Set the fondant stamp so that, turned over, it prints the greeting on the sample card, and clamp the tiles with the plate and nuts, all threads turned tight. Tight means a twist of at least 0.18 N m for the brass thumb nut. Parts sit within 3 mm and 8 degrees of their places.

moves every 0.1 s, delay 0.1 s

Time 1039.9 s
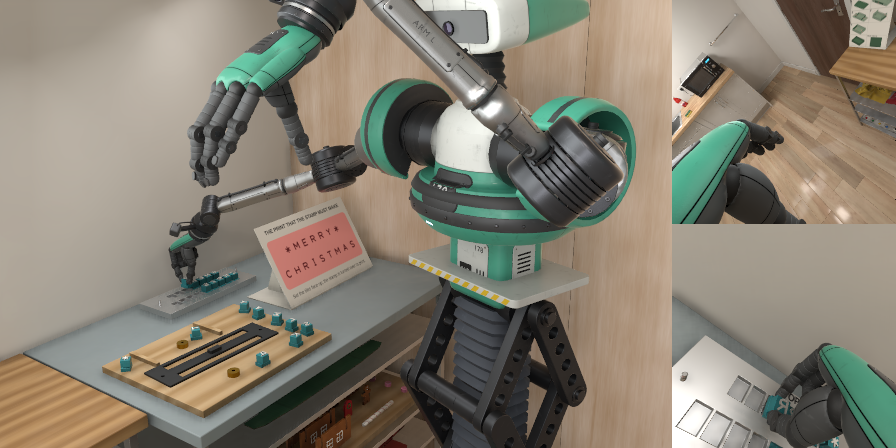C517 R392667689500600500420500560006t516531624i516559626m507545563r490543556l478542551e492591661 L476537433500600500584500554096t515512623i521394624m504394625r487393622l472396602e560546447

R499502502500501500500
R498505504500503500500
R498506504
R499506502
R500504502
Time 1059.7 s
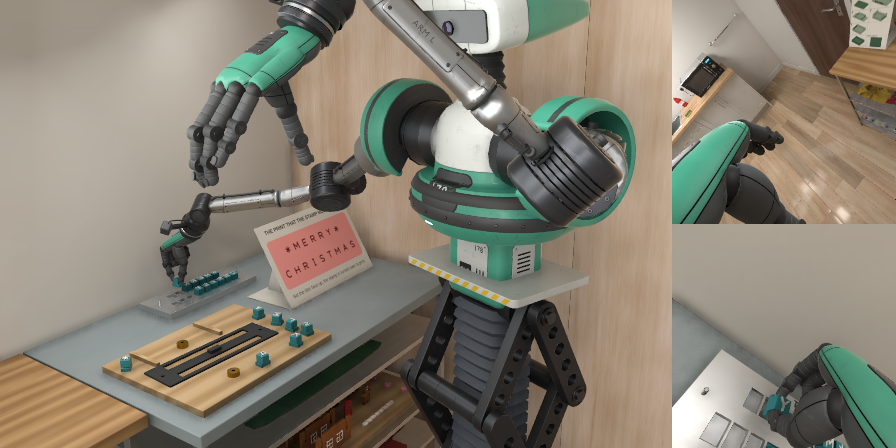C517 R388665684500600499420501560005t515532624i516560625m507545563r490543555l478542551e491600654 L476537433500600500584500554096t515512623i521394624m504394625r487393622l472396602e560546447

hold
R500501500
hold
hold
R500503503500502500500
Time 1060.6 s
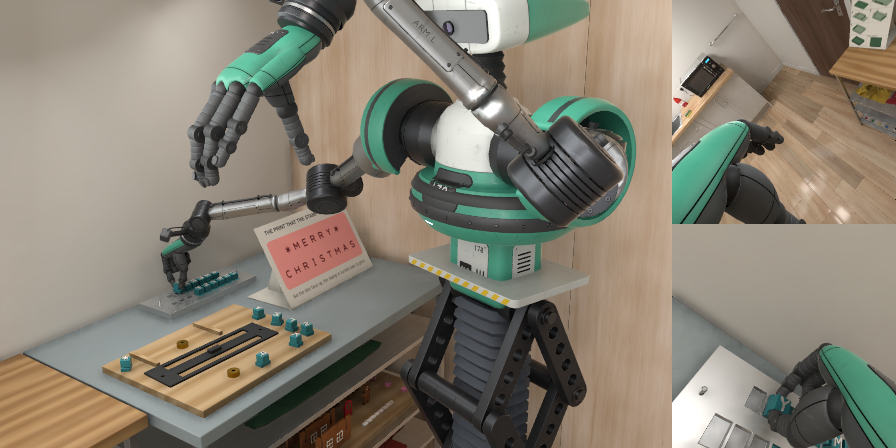C517 R388669686500600500421500562005t515532624i516560625m507545563r490543555l478542551e488601651 L476537433500600500584500554096t515512623i521394624m504394625r487393622l472396602e560546447

R500503502
R500503500
R500504499
hold
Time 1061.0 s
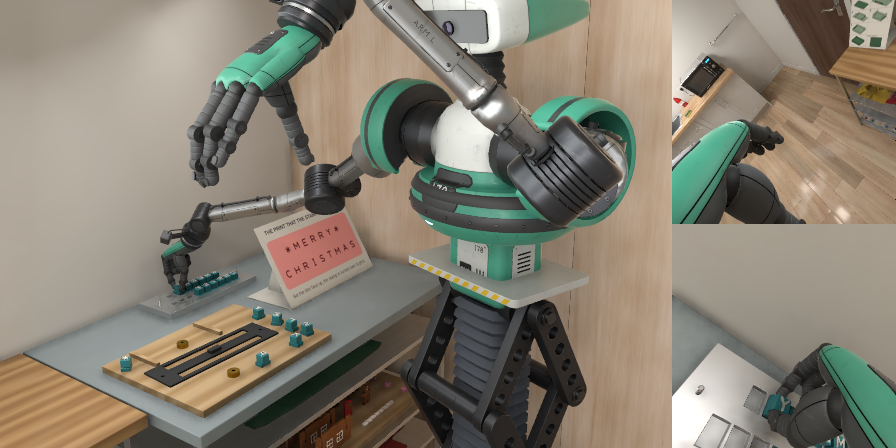C517 R388670686500600500421500562005t515532624i516560625m507545563r490543555l478542551e487601650 L476537434500600500584500554096t515512623i521394624m504394625r487393622l472396602e560546447

hold
hold
R500501500t503517495i502485495
R500502500t502513496i501489496
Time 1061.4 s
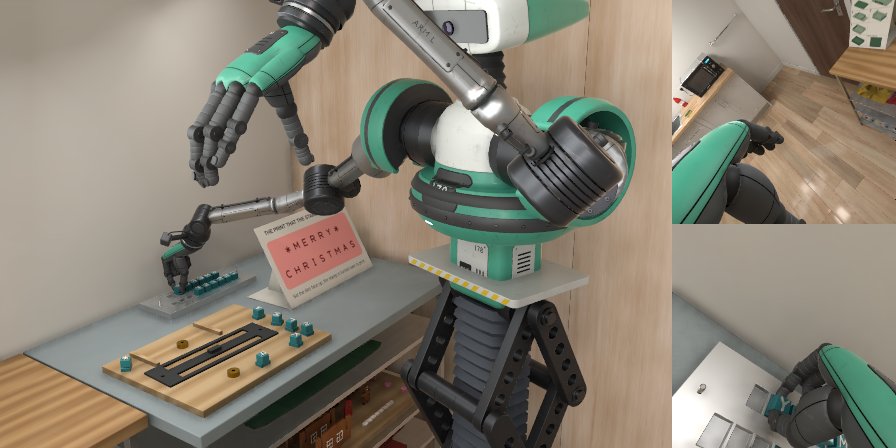C517 R388671686500600500421500562005t515532624i516560625m507545563r490543555l478542551e487601650 L476537433500600500584500554096t515512623i521394624m504394625r487393622l472396602e560546447

Rt501504499i501496499
Rt500499500i501500500
Rt500498500i501501500
Rt500498500i500501500
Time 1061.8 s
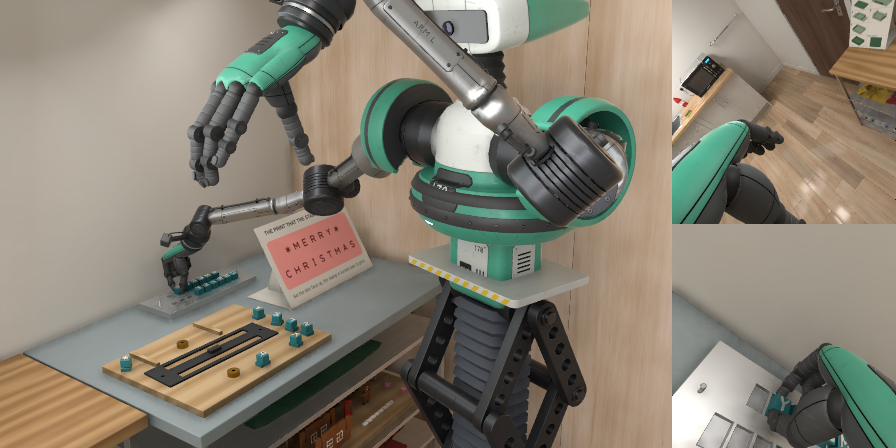C517 R388672686500600500421500562007t516531624i516561625m507545563r490543555l478542551e487601649 L476537433500600500584500554096t515512623i521394624m504394625r487393622l472396602e560546447

Rt500498500i500502500
Rt500497500i500503500
Ri500504500m500499502r500499501l500499501
Rt500498500i499503500m500499506r500499502l500500503
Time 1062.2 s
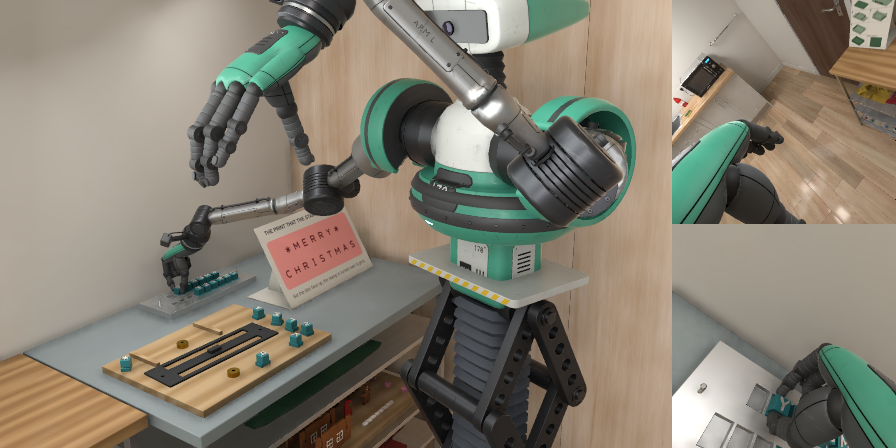C517 R388672686500600500421500562011t515529624i516564625m507545563r490543556l478542551e487601649 L476537433500600500584500554096t515512623i521394624m504394625r487393622l472396602e560546447

Ri499502500m500498507r500498506l500499504
Rt500499500i499502500m499499507r500499504l501498506
Rm499500502r500499507l501498504
Rm500500502l500500502
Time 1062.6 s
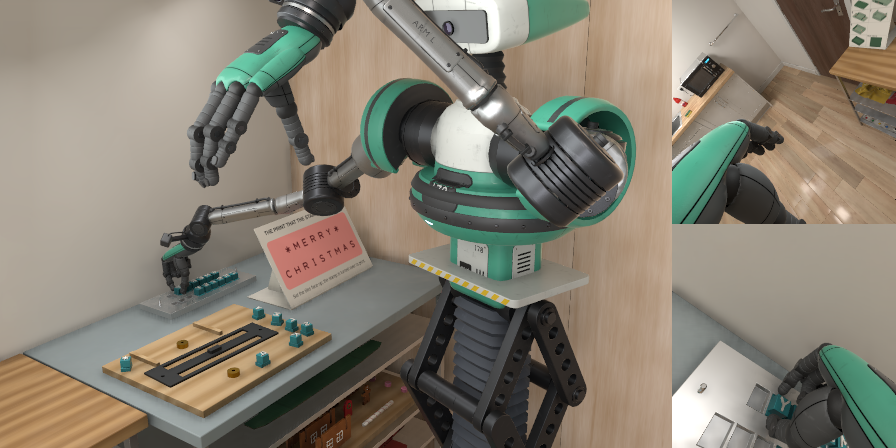C517 R388672686500600500421500562013t515527624i516567625m507543570r490541561l478541556e487601649 L476537433500600500584500554096t515512623i521394624m504394625r487393622l472396602e560546447

Rm500500502r500499503l500500502
Rr500500502
Rm500500502
R500492500m500501502l501499501
R500480500
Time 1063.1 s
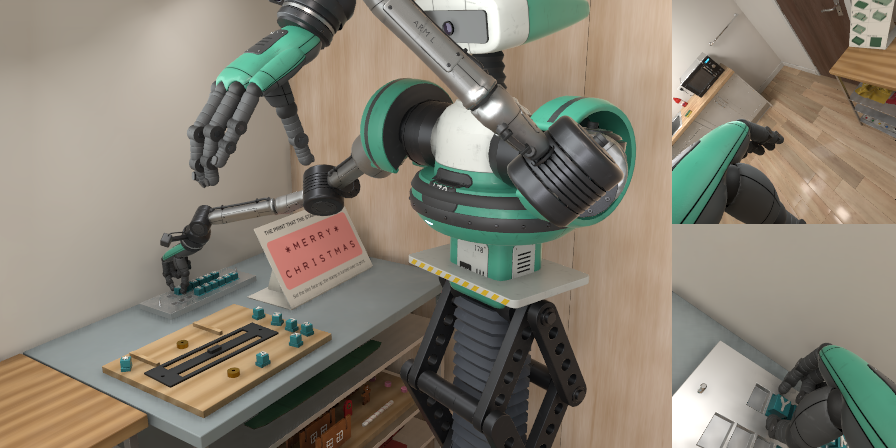C517 R388672686500600500421500562014t515526624i515568625m506543573r490540566l478540559e487601649 L476537433500600500584500554096t515512623i521394624m504394625r487393622l472396602e560546447

R506472497500499500500
R518471490500497500500
R532478481500495500500
R542486474499493499500
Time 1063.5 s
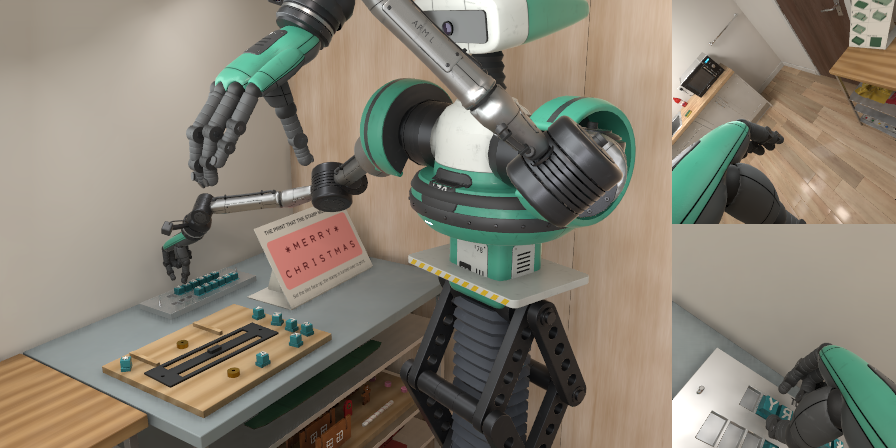C517 R390663684500600500420500560014t515526624i515568625m506544574r490540566l479539560e494601656 L476537433500600500584500554096t515512623i521394624m504394625r487393622l472396602e560546447

R548493470499492499500e553508518
R550497469499492499500e553508513
R551498469500492499500e552507508
R551499469500493499500e550506504
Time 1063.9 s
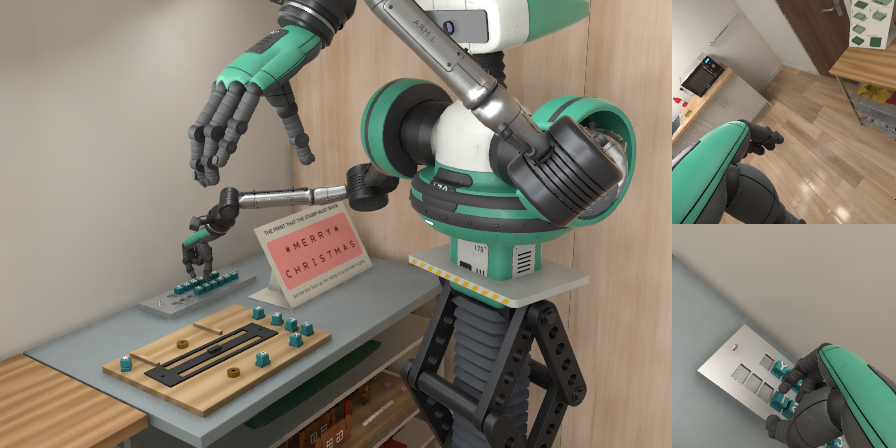C517 R408659672499600500415499552014t515526624i515568625m506544574r490540566l479539560e515604662 L476537434500600500584500554096t515512623i521394624m504394625r487393622l472396602e560546447

R550499468499493500500e549502502
R550500468499492499500
R550499468499492499500
R550499468499492499500
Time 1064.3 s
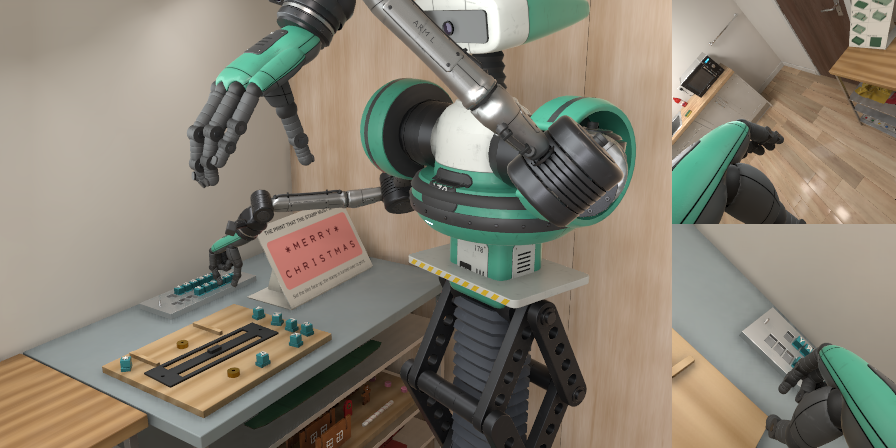C517 R427658659499600500410499543014t515526624i515568625m506544574r490540566l479539560e534605663 L476537433500600500584500554096t515512623i521394624m504394625r487393622l472396602e560546447

R549500469499492500500e547500488
R547501469500492499500e547505479
R543503472500494499500e543505476
R536505476500495499500e535498482
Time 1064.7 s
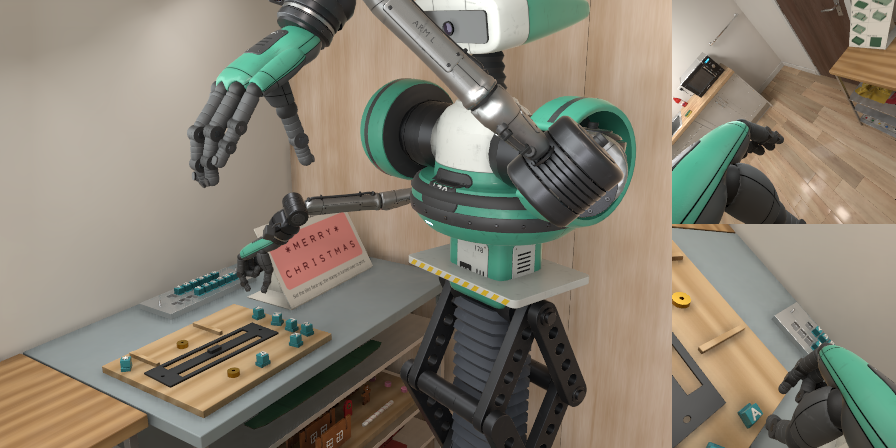C517 R446658646500600500406499533014t515526624i515568625m506544574r490540566l479539560e553606657 L476537434500600500584500554096t515512623i521394624m504394625r487393622l472396602e560546447

R526509483499495500500e525495489
R518513488499496500500e516496493
R511513494
R504507497500499500500
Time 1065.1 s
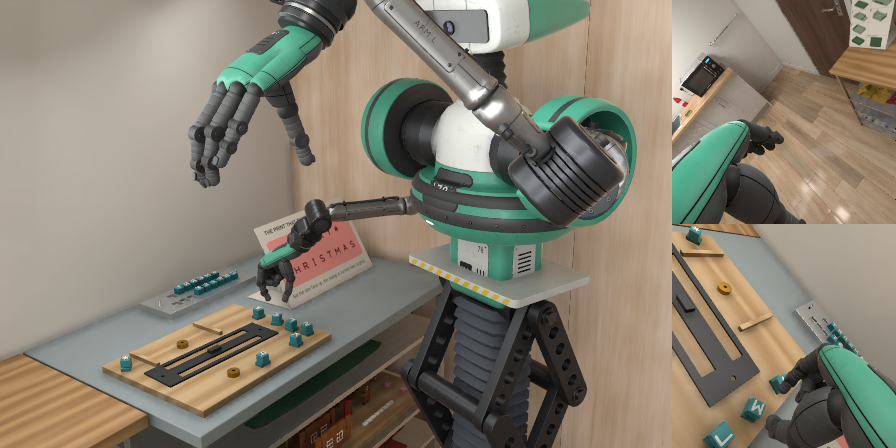C517 R458661638500600500404500527014t515526624i515568625m506544574r490540566l479539560e564605651 L476537433500600500584500554096t515512623i521394624m504394625r487393622l472396602e560546447

hold
hold
hold
R497504496
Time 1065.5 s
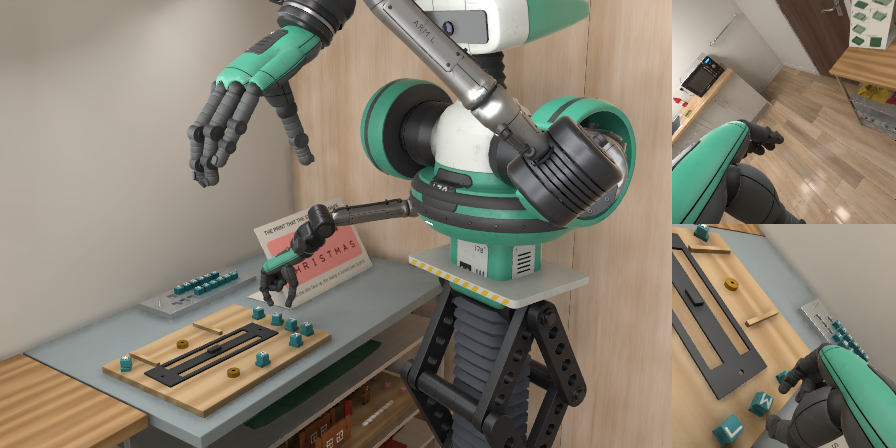C517 R459663637500600500403500526014t515526624i515568625m506544574r490540566l479539560e565605650 L476537433500600500584500554096t515512623i521394624m504394625r487393622l472396602e560546447

R494509493
R494513494500499499500
R497514497
R499513499
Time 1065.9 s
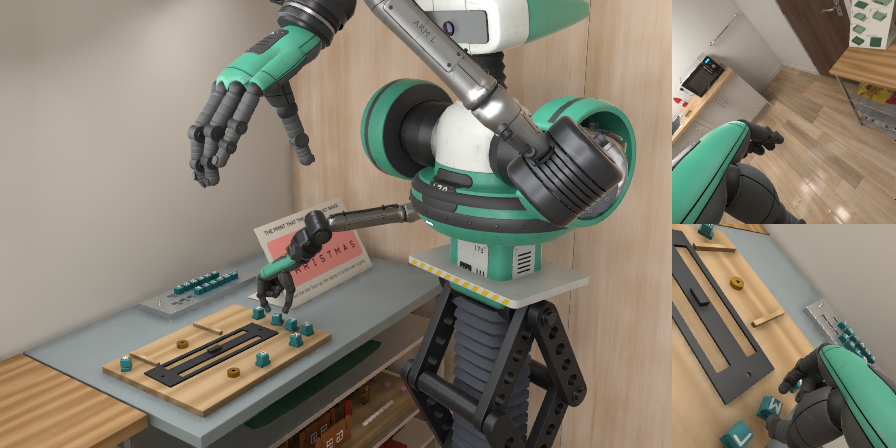C517 R457667635500600500403500525014t515526624i515568625m506544574r490540566l479539560e563607650 L476537433500600500584500554096t515512623i521394624m504394625r487393622l472396602e560546447

R500510500
R501506500
hold
R500500500
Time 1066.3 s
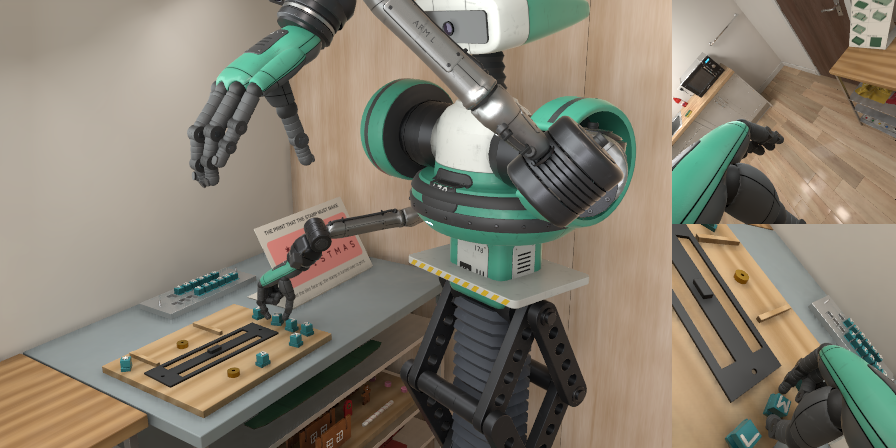C517 R457670635501600500403500525014t515526624i515568625m506544574r490540566l479539560e562608649 L476537433500600500584500554096t515512623i521394624m504394625r487393622l472396602e560546447

Rt500502500i500497500
Rt500504500i500495500
Ri500495500
Rt500503500i500495500
Rt500503500i500495500
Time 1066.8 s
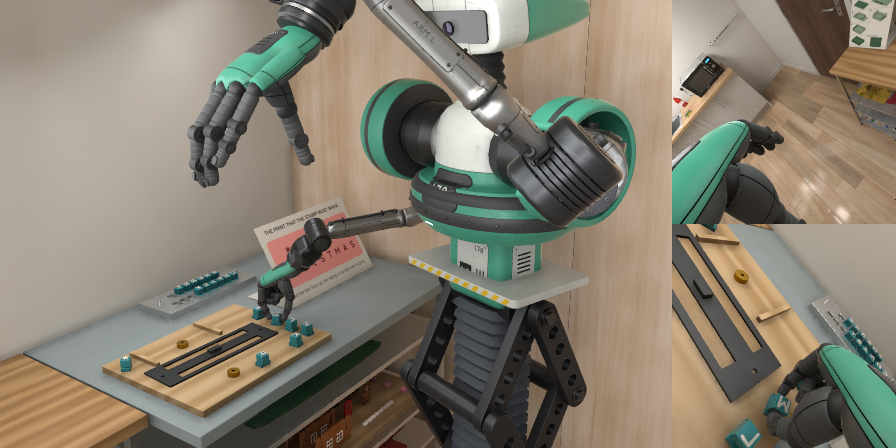C517 R457670635500600500403500525009t515530624i515564626m506544574r490540566l479539560e562608649 L476537433500600500584500554096t515512623i521394624m504394625r487393622l472396602e560546447

Rt500503500i501494500
Rt500501500i500497499
Rt500508498i501491497m500500498r500500498l500500498
Rt501514495i502486494m500500497r500500497l501500497
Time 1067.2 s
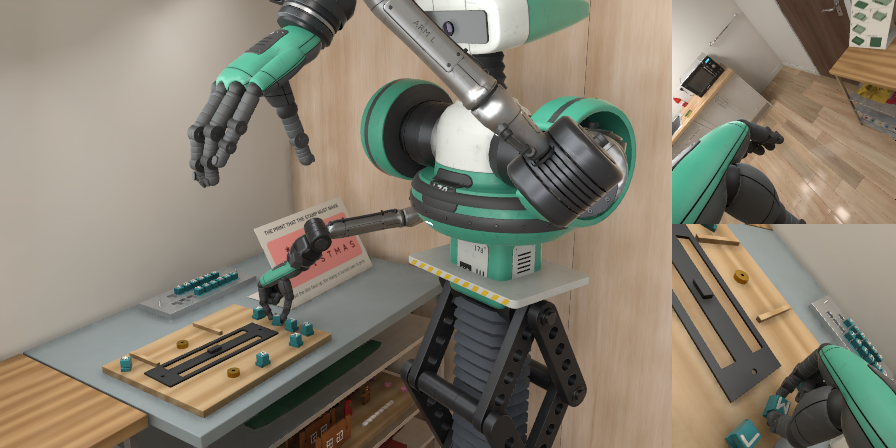C517 R457670635500600500403500525007t515530624i516561626m506544574r490540566l479539560e562608649 L476537433500600500584500554096t515512623i521394624m504394625r487393622l472396602e560546447

Rt502517494i503484494m500500497r500500497
Rt502517494i503484494m500500497r500500497l501501497
Rt502517495m500500497r500500497
Rm500500497r500500497l500500498
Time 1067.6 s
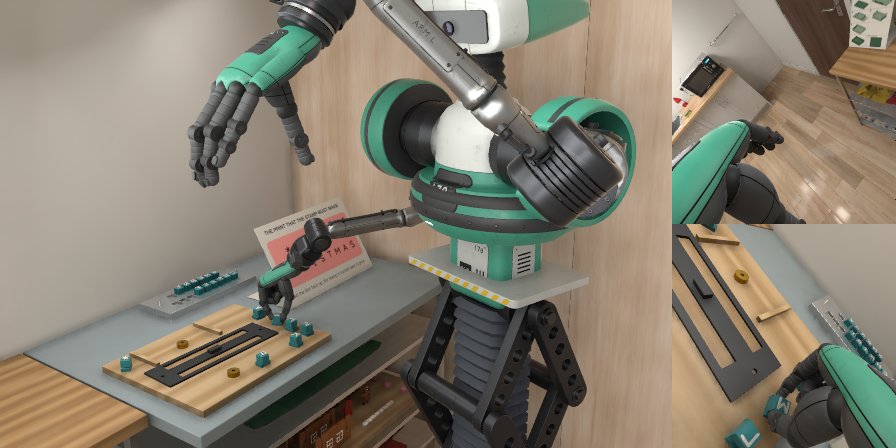C517 R457670635500600500403500525005t515532624i516559625m506544571r490540563l479539557e562608649 L476537433500600500584500554096t515512623i521394624m504394625r487393622l472396602e560546447

Rm500500497r500500497l500500498
hold
Rm500500497r500501497l500501498
R500493500
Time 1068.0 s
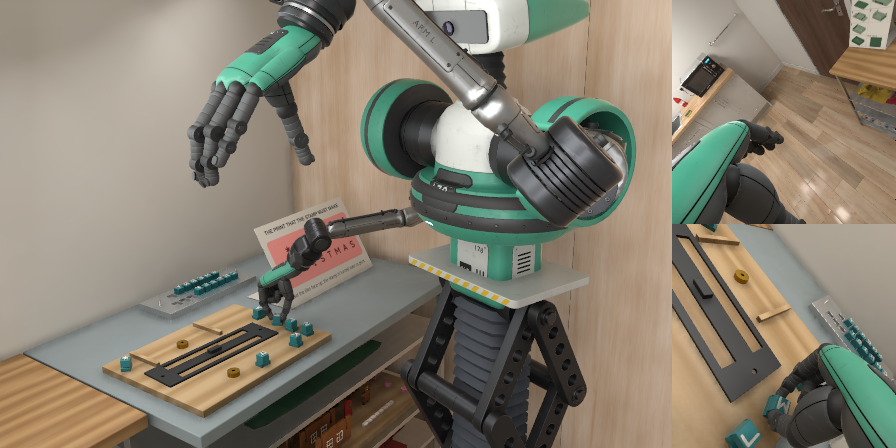C517 R457670635500600500403500525005t515532624i516559625m507544567r490540559l479540554e562608649 L476537433500600500584500554096t515512623i521394624m504394625r487393622l472396602e560546447

R500480500m500500497r500501498l500501498
R497473501500494501500
R491475503500482500500e493485519
R484482505500473500500m500501498r500501499l500501499e486489518
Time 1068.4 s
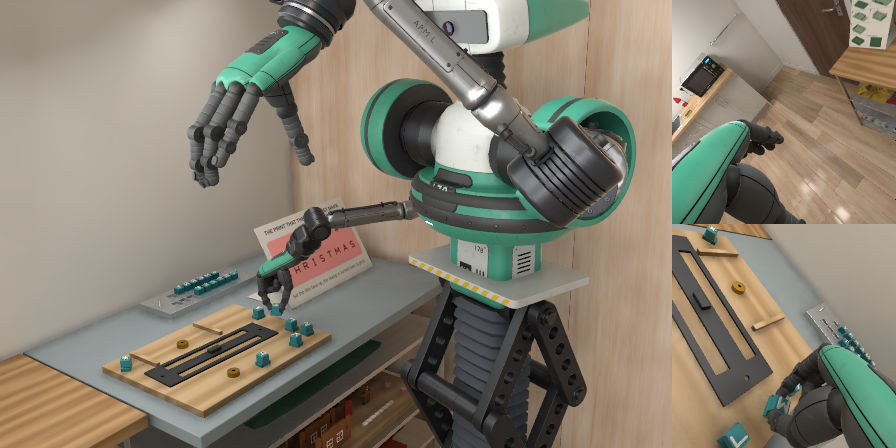C517 R456663635500600500402500520005t515532624i516559625m507544564r490541557l478541552e563606651 L476537433500600500584500554096t515512623i521394624m504394625r487393622l472396602e560546447

R479487507499470500500e480497514
R476493508499470500500e476503511
R475496508500469500500r499501499e471507509
R474497508500469501500e466500513
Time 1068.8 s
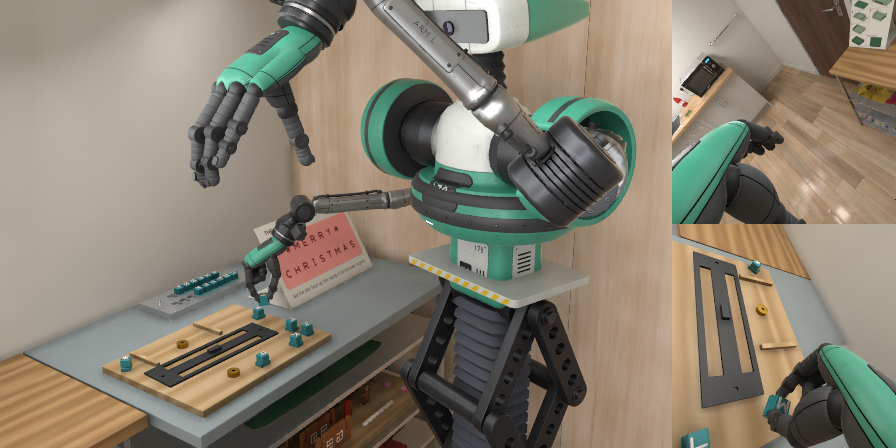C517 R448659638501600500402501479005t515532624i516559625m507545562r490542556l478542551e555604657 L476537434500600500584500554096t515512623i521394624m504394625r487393622l472396602e560546447

R475498508499469501500e461492518
R475499508499469501500e458489518
R475501507500469500500
R475502507500470500500
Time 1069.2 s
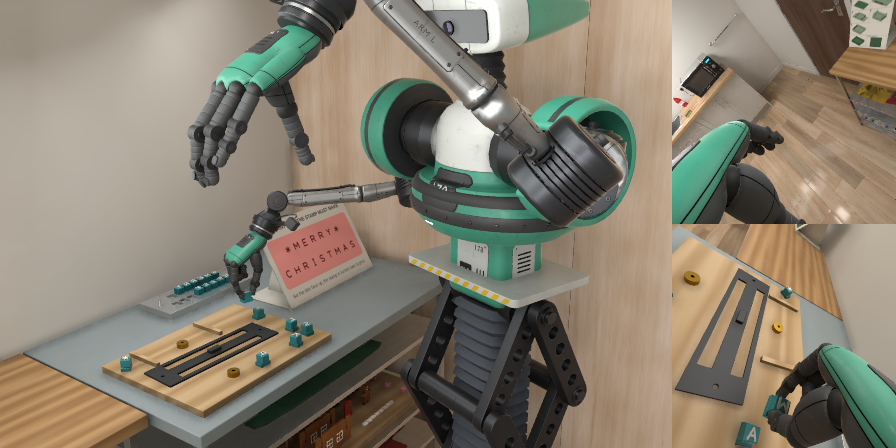C517 R438658642500600500420500440005t515532624i516559625m507545562r490543556l478542551e541602664 L476537433499600500584500554096t515512623i521394624m504394625r487393622l472396602e560546447

R475503507500470500500
R475504507500469501500
R476506507500469501500
R477509506500469500500
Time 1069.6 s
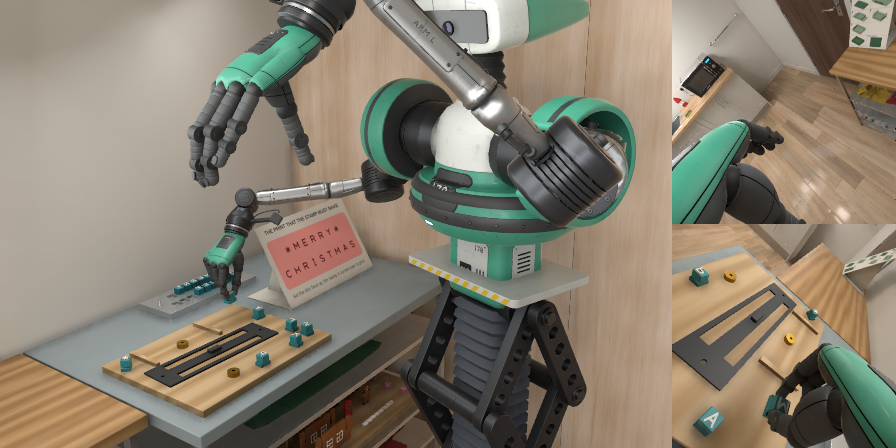C517 R428660645500600500452500412005t515532624i516559625m507545562r490543556l478542551e521600667 L476537433500600500584500554096t515512623i521394624m504394625r487393622l472396602e560546447

R479513506500470500500
R484515505500473501500
R491517503500478501500t503517495
R496517502501485500500
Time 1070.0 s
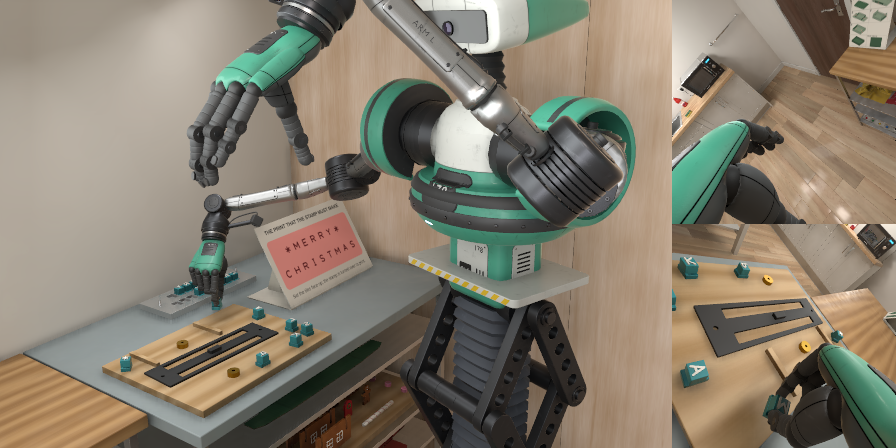C517 R420665647500600499490499401005t515532624i516559625m507545562r490543556l478542551e500597662 L476537434500600500584500554096t515512623i521394624m504394625r487393622l472396602e560546447

R499515501501493500500
R501511500
hold
R500501500
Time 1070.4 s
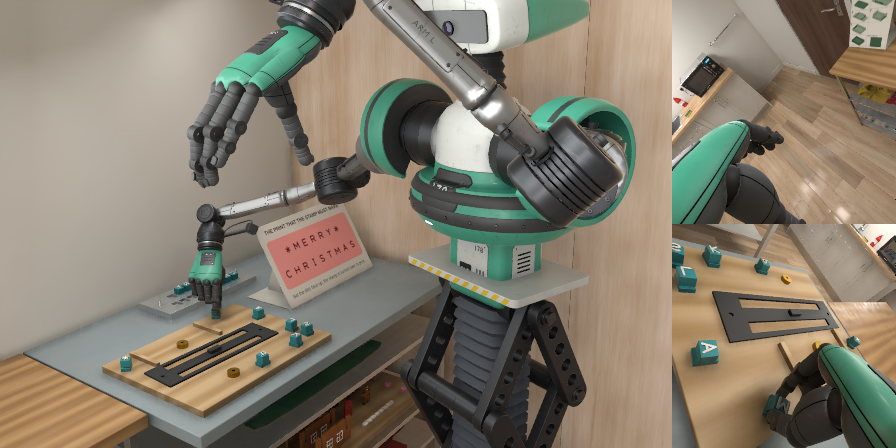C517 R420671648500600500499500400005t516532624i516559625m507545562r490543556l478542551e493598658 L476537433500600500584500554096t515512623i521394624m504394625r487393622l472396602e560546447

hold
hold
R500501500t502513496i501488496
Rt500504499i500496499
Rt500499500i500501500
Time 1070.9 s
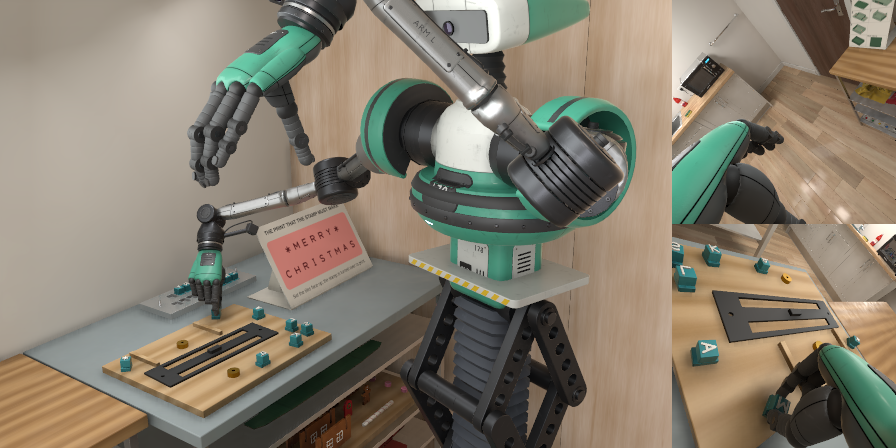C517 R420671648500600500499500400005t516532624i516560625m507545562r490543556l478542551e493598658 L476537433500600500584500554096t515512623i521394624m504394625r487393622l472396602e560546447

Rt500499500
Rt500498500i500501500
Rt500498500i500502500
Rt500494500i500506500m500500502r500499501l500499501
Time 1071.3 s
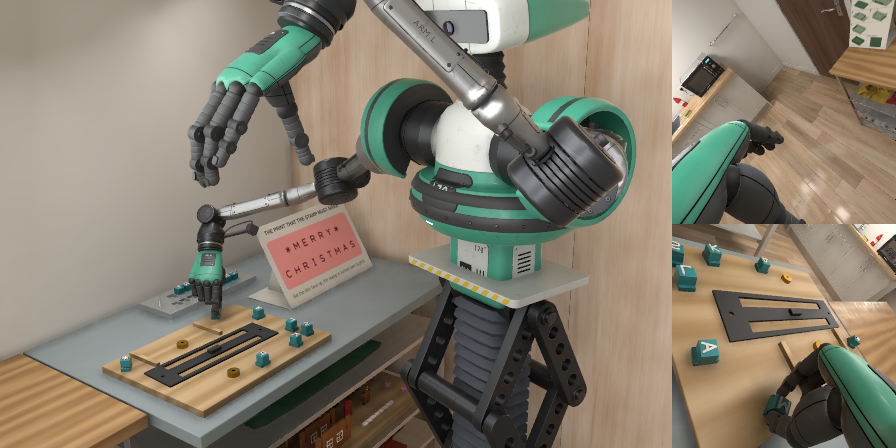C517 R420671648500600500499500400008t516530624i516562626m507545562r490543556l478542551e493598657 L476537433500600500584500554096t515512623i521394624m504394625r487393622l472396602e560546447

Ri500507500m500497504r500499502
Rt499497500i499505500m500500505r500498506l501498505
Rm500500506r500499504l501499504
Rm500500506l501499506
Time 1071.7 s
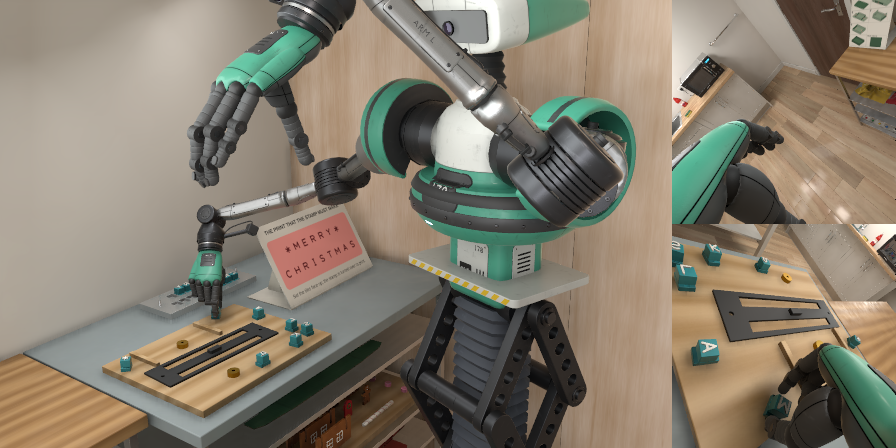C517 R420671648500600500499500400016t516525624i516568626m507543566r490541558l478540553e493598657 L476537433500600500584500554096t515512623i521394624m504394625r487393622l472396602e560546447

Rm500500502r500501504
Rm500500502l501499503
Rm500500502
Rm500499503r500500502l500500501
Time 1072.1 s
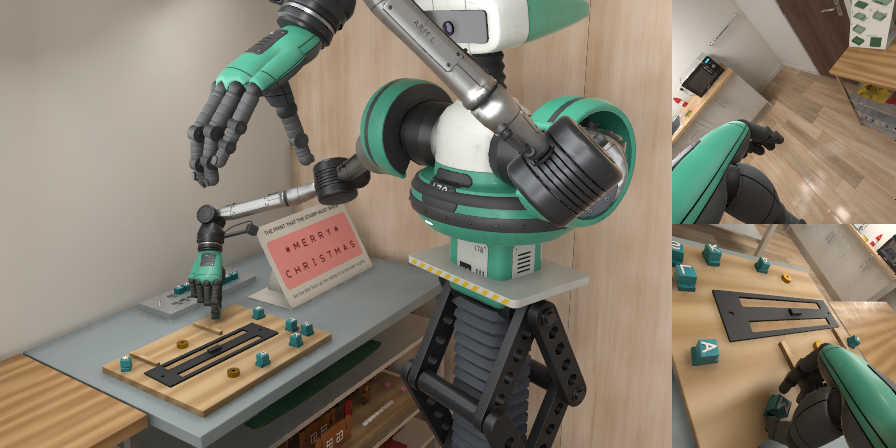C517 R420671648500600500499500400017t515525624i515569626m507544571r490541564l479539559e493598657 L476537433500600500584500554096t515512623i521394624m504394625r487393622l472396602e560546447

Rm499500502
R500494500t500501500i500499500m499500502r500499501
R500485500r500499501
R500482501500507500500
R500488501500519500500
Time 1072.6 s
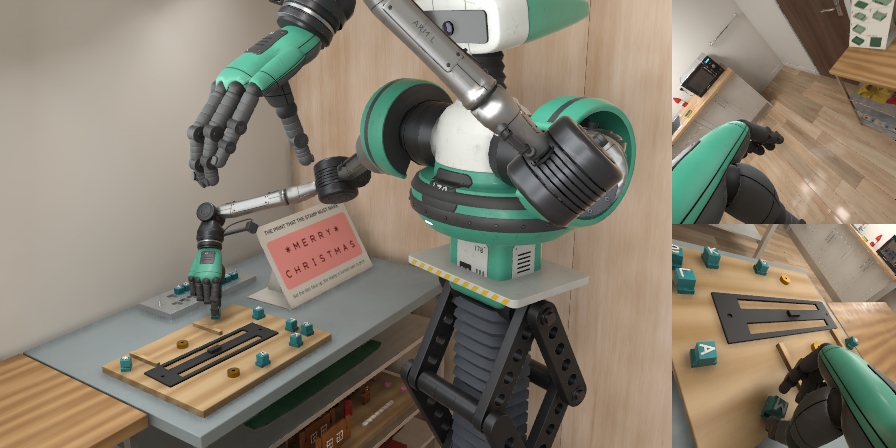C517 R420668648500600500499500400015t515525624i515569626m506543574r490540566l478539560e494597659 L476537433500600500584500554096t515512623i521394624m504394625r487393622l472396602e560546447

R501494501500528500500
R501496500499532500500e533504514
R501496500499532500500
R501497500500532500500
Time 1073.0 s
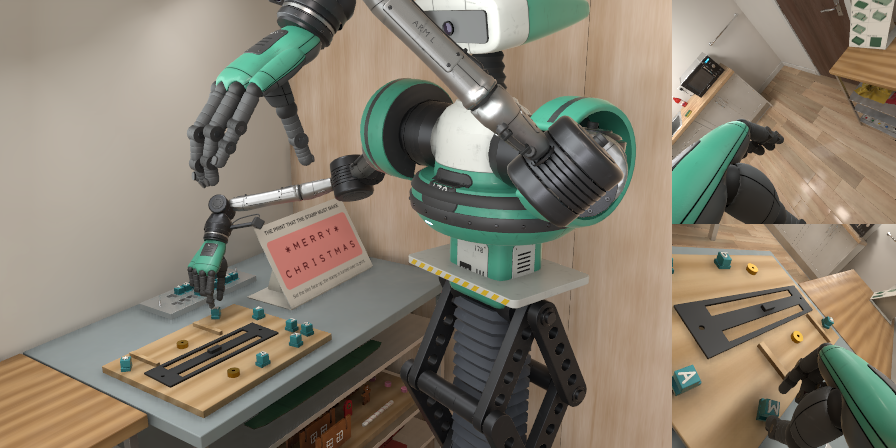C517 R420665648500600500467500406015t515526624i515569626m506543574r490540566l478539560e505598664 L476537433500600500584500554096t515512623i521394624m504394625r487393622l472396602e560546447

R500497501500532500500
R500497500500533500500
R501496500500532500500
R501496500500532500500
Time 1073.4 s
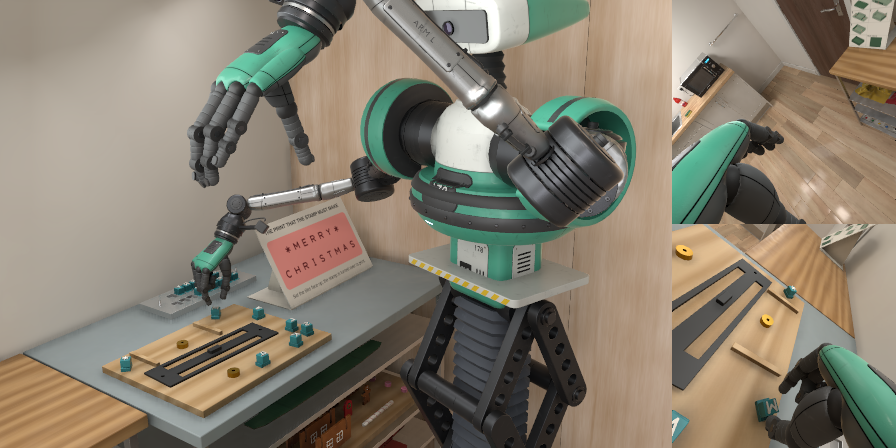C517 R420664648500600500429500429015t515526624i515569626m506543574r490540566l478539560e516599666 L476537433500600500584500554096t515512623i521394624m504394625r487393622l472396602e560546447

R501496500500532500500
R501497499500533500500
R501497499500532500500
R500497499500532500500
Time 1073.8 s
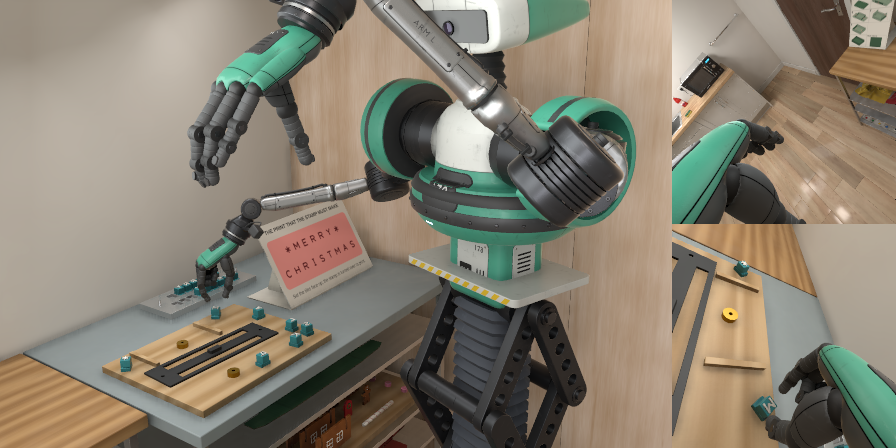C517 R420662648500600500406500467015t515526624i515569626m506543574r490540566l478539560e525600667 L476537434500600500584500554096t515512623i521394624m504394625r487393622l472396602e560546447

R500497499500532500500
R501497499500533500500
R501497500501533499500
R501497500501533499500
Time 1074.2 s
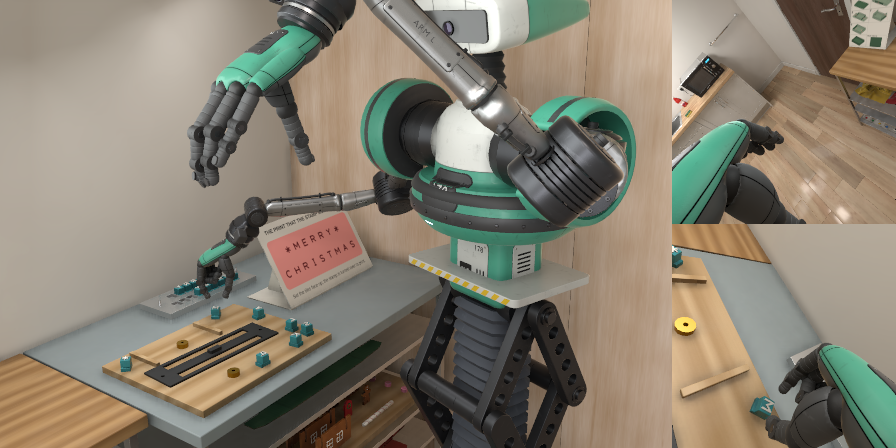C517 R420661648500600499401500511015t515526624i515569626m506543574r490540566l478539560e528607661 L476537433500600500584500554096t515512623i521394624m504394625r487393622l472396602e560546447

R501499499501532499500
R501501499500532499500
R501503499500532499500
R501504499500532499500
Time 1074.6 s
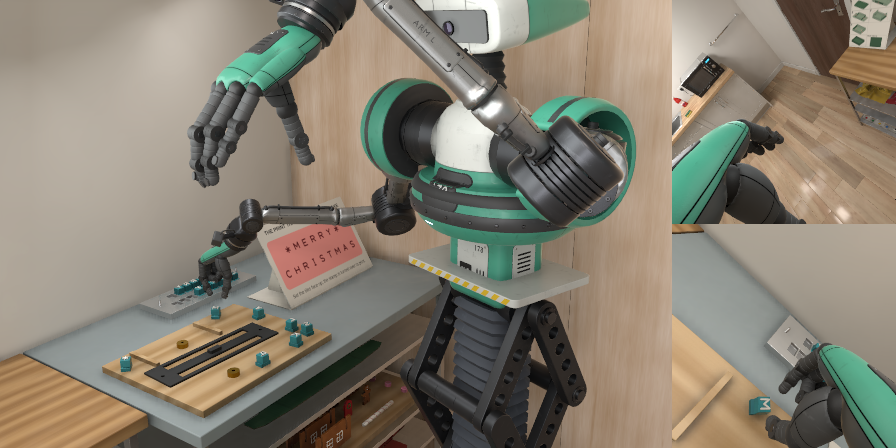C517 R421660648500600499415500553015t515526624i515569626m506543574r490540566l478539560e526616652 L476537433500600500584500554096t515512623i521394624m504394625r487393622l472396602e560546447

R500505499501533499500
R500505499501533499500
R500504499501532499500e476509477
R500504500500532499500e475506478
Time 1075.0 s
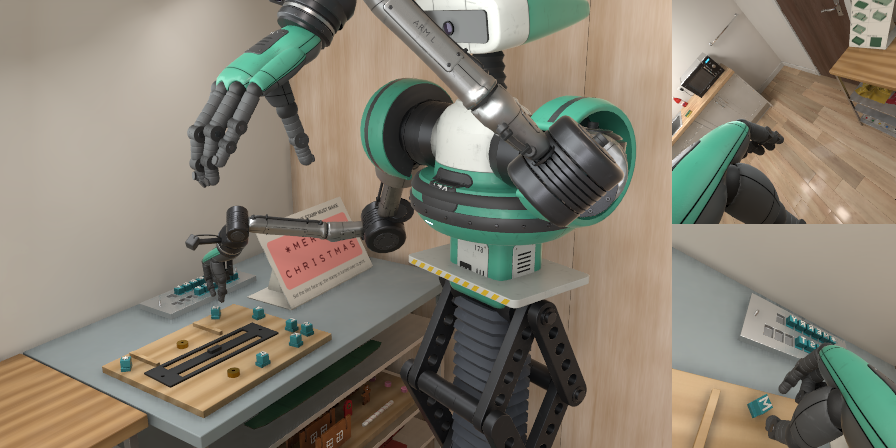C517 R421662648499600500447500585015t515526624i515569626m506543574r490540566l478539560e519622642 L476537433500600500584500554096t515512623i521394624m504394625r487393622l472396602e560546447

R500504500500532499500
R501503499500532499500
R501502499500525499500
R500501499500514499500
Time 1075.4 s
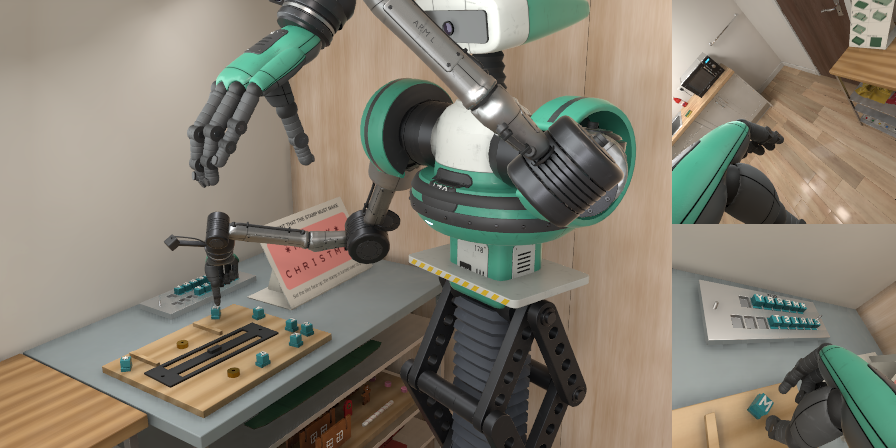C517 R421663648499600500489500599015t515526624i515569626m506543574r490540566l478539560e509625633 L476537434500600500584500554096t515512623i521394624m504394625r487393622l472396602e560546447

hold
hold
hold
hold
